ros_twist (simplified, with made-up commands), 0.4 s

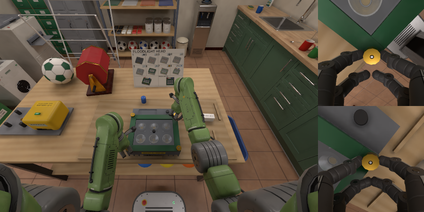R 548 -114 121, 0 0 -100, 59 -80 0, 21, tips 19 -19 146, 18 18 146, -18 5 141, -18 -5 141. L 345 179 121, 0 0 -100, -78 -63 1, 22, tips 18 20 146, 18 -18 146, -18 -9 143, -18 10 143. Base. Head 0 52. Camera 109 1 782, 62 0 -79, 0 -100 0

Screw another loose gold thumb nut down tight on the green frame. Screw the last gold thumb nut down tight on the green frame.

right_twist: {linear: {x: -0.008, y: 0.027, z: 0.000}, angular: {x: 0.00, y: -0.01, z: -1.61}}
right_gripper: {position: 0.006}
right_thumb: {thumb_x: 0.000, thumb_y: -0.007, thumb_z: 0.004}
right_index: {index_x: 0.000, index_y: 0.011, index_z: 0.006}
right_middle: {middle_x: 0.000, middle_y: 0.013, middle_z: 0.005}
right_ring: {ring_x: 0.000, ring_y: -0.012, ring_z: 0.007}
left_twist: {linear: {x: 0.027, y: 0.011, z: 0.001}, angular: {x: 0.00, y: -0.01, z: -1.61}}
left_gripper: {position: 0.005}
left_thumb: {thumb_x: 0.001, thumb_y: -0.021, thumb_z: -0.012}
left_index: {index_x: 0.000, index_y: 0.028, index_z: -0.020}
left_middle: {middle_x: 0.000, middle_y: 0.024, middle_z: -0.012}
left_ring: {ring_x: 0.000, ring_y: -0.026, ring_z: -0.015}
cmd_vel: {linear: {x: 0.000, y: 0.000}, angular: {z: 0.000}}
head: {pan: 0.00, tilt: 0.00}
